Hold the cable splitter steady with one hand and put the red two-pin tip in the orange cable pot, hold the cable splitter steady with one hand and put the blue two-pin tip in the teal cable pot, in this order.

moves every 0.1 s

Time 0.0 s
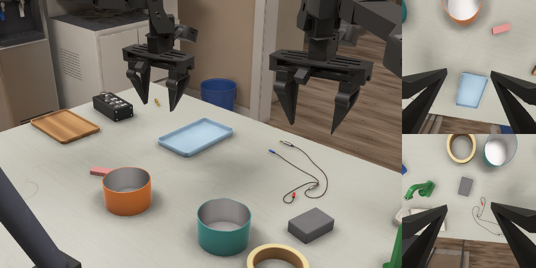C527 R543580412500600499417501556066 L477591460499600500418499557066

R500491500502500500460 L501490500500500497500
R501496506503502501460
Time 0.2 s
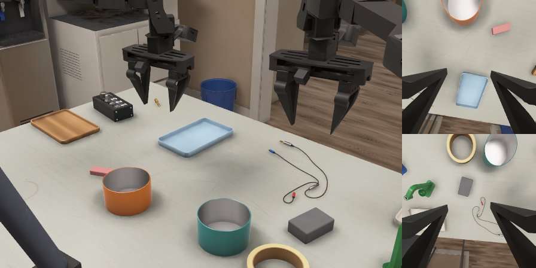C527 R543580412500600499417501556060 L477591460499600500418499557066

R503504516505505501460
R507517530506508502462
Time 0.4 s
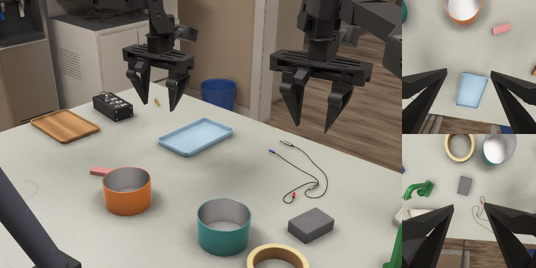C527 R543581414500600500419500558042 L477591460499600500418499557066

R511531541507511502500
R516539546507512502500
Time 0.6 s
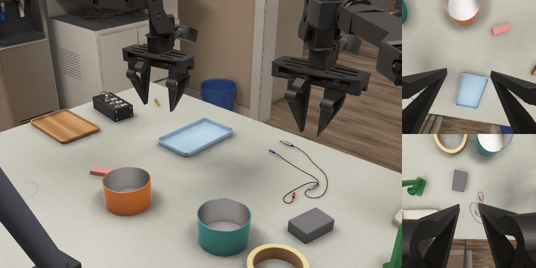C527 R545587420499600503422497563024 L477591460499600500418499557066

R520543547508513502500
R523543549507513501500
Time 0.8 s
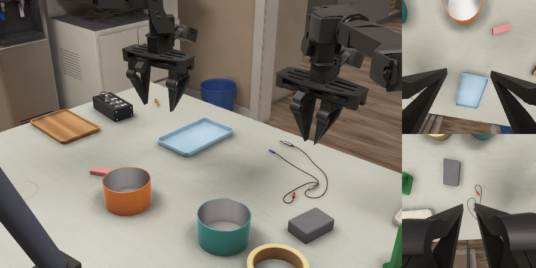C527 R548594427498600506427495568017 L477591460499600500418499557066

R524542551507514501500
R522540549507513501500
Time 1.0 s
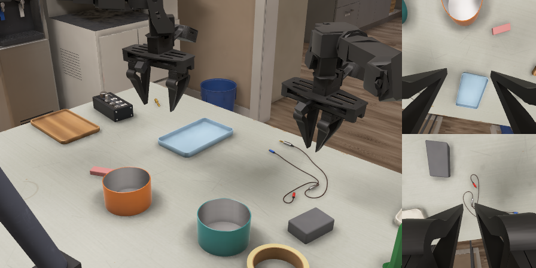C527 R551602435498600508432493573017 L477591460499600499418499557066

R520538543506512500500
R515536530505510500500
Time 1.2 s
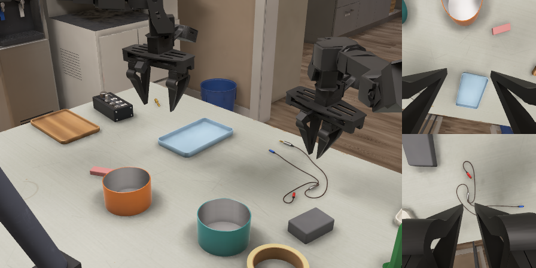C527 R554609440499599510437491577017 L477591460499600499418499557066

R510533515502507500500
R506524505501504500500
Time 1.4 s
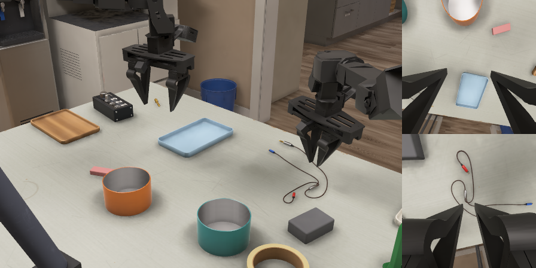C527 R555615443499599511440491579017 L477591460499600499418499557066

R503514501
hold
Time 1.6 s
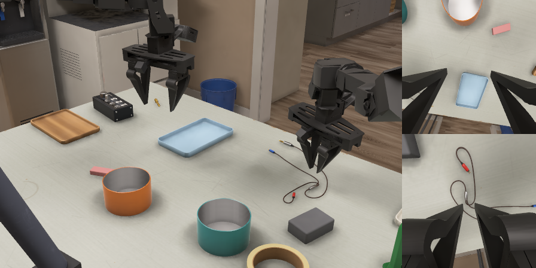C527 R555618442499599510441491580017 L477591460499600499418499557066

hold
R501498501
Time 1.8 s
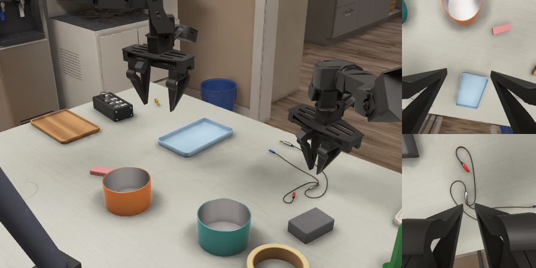C527 R555618442499599510441491580017 L477591460499600499418499557066

R499504500
R497512499
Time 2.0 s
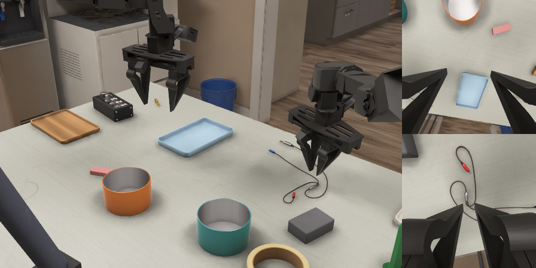C527 R555619442499599510441491580017 L477591460499600499418499557066

R497518499
R497520499
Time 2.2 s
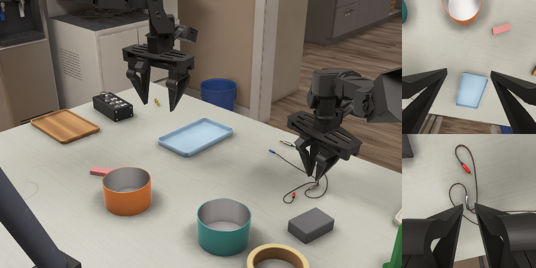C527 R555623442499599510441491580017 L477591460499600499418499557066

R499518500
R499515500
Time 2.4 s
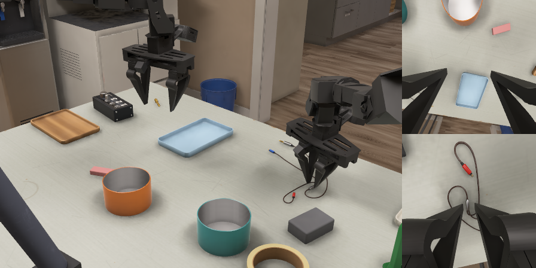C527 R555626442499599510441491580017 L477591460499600499418499557066

R500511501
R499507501
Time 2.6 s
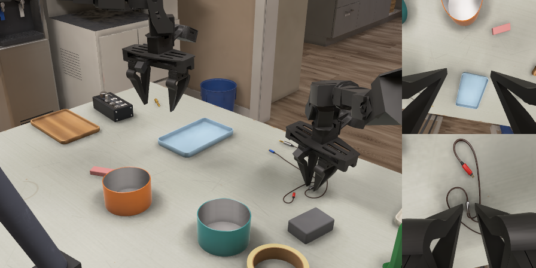C527 R555627442499599510441491580018 L477591460499600499418499557066

hold
R500505501
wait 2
R500503501
R500502502501499500488
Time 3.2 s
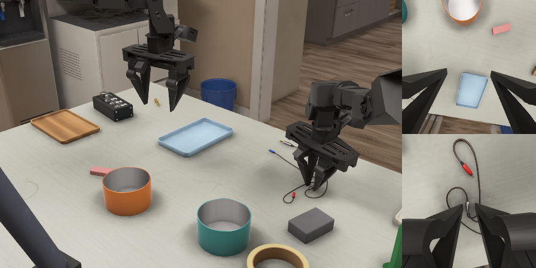C527 R555627442499599511441491580018 L477591460499600499418499557066

hold
hold
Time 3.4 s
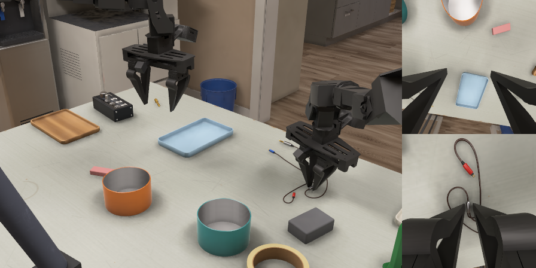C527 R555628441499599510440491580008 L477591460499600499418499557066

hold
R498498503502499500500 L501489500501500497460
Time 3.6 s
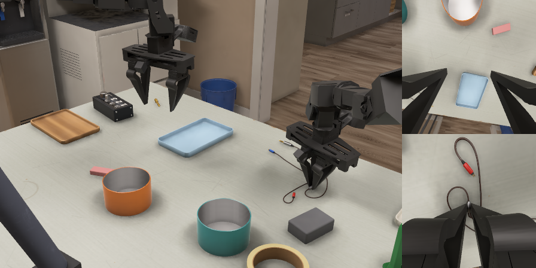C527 R555628441499599511440491580005 L477591460499600499417499557066

R498484508504495499500 L500485500502502495460
R497471513506490498497 L498481499502505493460
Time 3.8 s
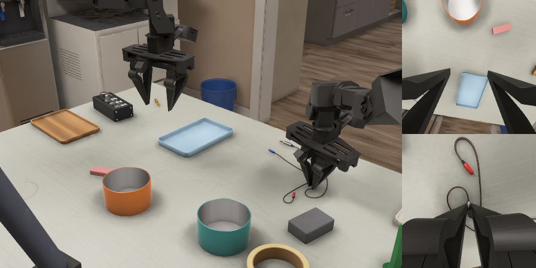C527 R555627442499599511439491579005 L477591460499600500418499557052

R496477514505483498500 L497482498503508492466
R494489511503476497500 L496481497503510491500
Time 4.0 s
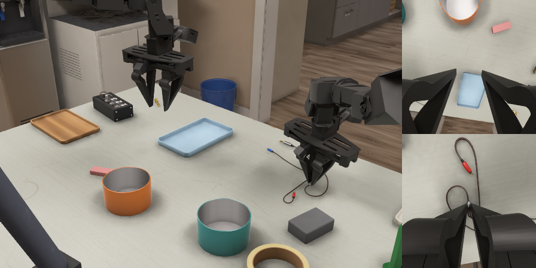C527 R555625443500599512433490574005 L477592460500600500420500560034

R492496508501469496506 L496485496504512490500
R489500506500463495500 L496488497504514489500
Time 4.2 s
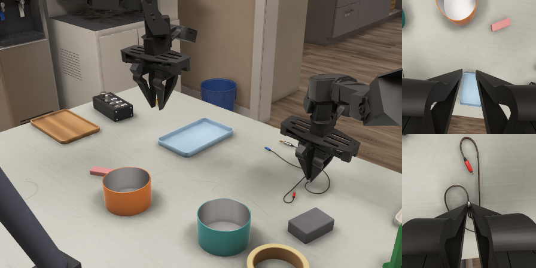C527 R554625444499599513422492562005 L476592460503600501423501564018

R487496507501460495500 L496491497505515489500
R485493508502458495500 L496492497505515489500
